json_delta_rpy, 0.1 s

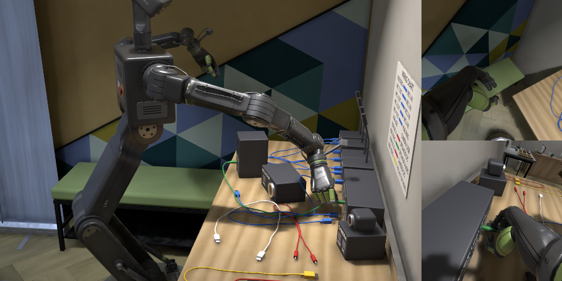R 560 -466 27, 35 -25 -90, -53 -85 2, 5, tips 17 33 107, 18 62 108, 6 44 71, -10 40 65, -21 39 58. L 420 392 294, 29 -46 -84, -60 -77 22, 20, tips 15 -29 124, 23 -64 125, 6 -64 125, -10 -40 66, -21 -39 59. Base. Camera -279 -1715 794, 29 89 -35, 95 -31 0

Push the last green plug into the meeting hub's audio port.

{"right": {"position": {"x": -2.3, "y": 0.5, "z": 0.4}, "rotation": {"roll": 0.2, "pitch": 0.1, "yaw": 0.9}, "grip": 0.11, "thumb": {"thumb_x": 0.1, "thumb_y": 2.9, "thumb_z": -0.6}}, "left": {"position": {"x": -0.4, "y": 0.1, "z": 0.1}}}
